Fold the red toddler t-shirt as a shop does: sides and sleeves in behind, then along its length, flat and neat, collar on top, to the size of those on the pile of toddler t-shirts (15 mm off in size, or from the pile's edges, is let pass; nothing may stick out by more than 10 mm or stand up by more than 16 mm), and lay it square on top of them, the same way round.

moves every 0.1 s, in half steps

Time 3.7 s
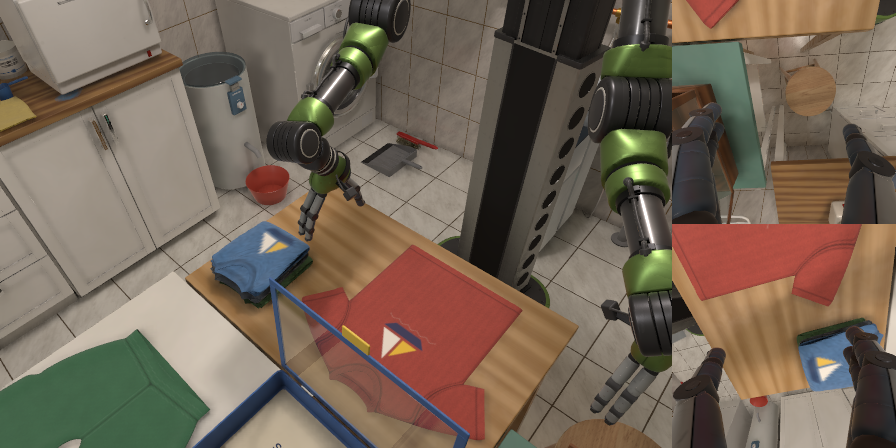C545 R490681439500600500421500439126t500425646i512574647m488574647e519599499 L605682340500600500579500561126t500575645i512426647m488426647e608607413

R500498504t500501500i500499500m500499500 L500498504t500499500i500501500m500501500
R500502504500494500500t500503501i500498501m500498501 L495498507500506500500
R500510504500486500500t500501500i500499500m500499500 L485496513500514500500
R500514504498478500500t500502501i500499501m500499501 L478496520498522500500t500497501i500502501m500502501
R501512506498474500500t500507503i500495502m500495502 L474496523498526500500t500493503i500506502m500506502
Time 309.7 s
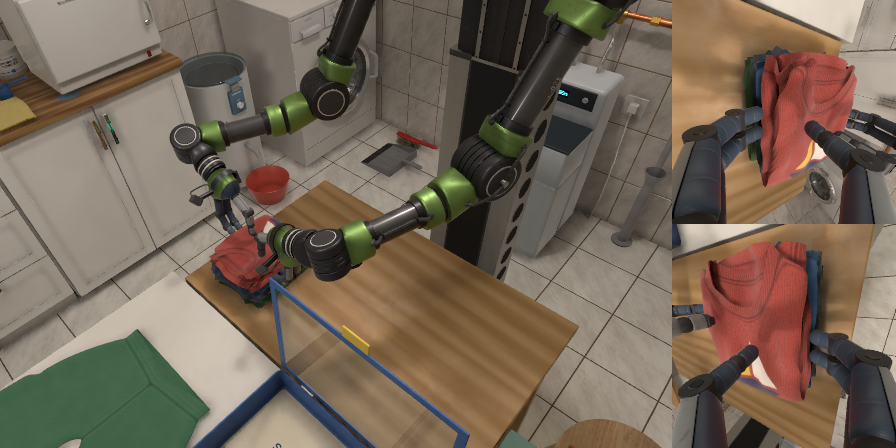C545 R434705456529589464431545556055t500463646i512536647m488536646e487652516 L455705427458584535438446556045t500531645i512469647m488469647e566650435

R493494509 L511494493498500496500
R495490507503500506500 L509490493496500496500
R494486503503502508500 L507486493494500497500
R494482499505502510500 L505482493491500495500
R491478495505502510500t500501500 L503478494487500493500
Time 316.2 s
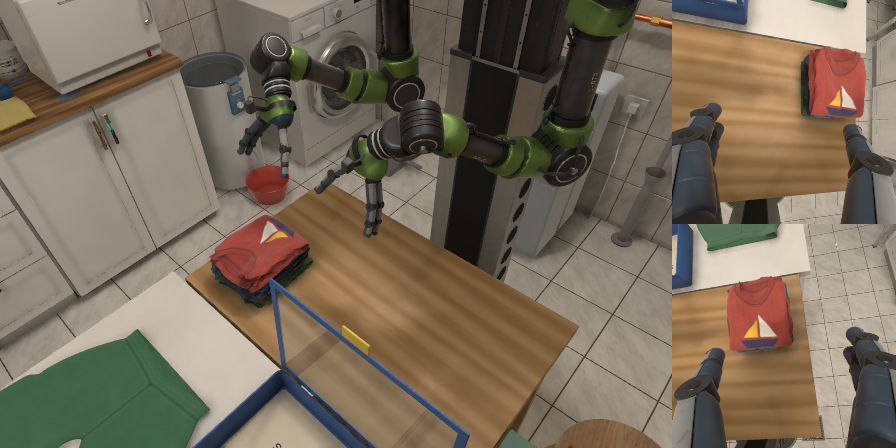C545 R451670477466585459430506571126t500424645i512574647m488574647e534659532 L497670433458588479432485571126t500576646i512426647m488425647e607660454

done
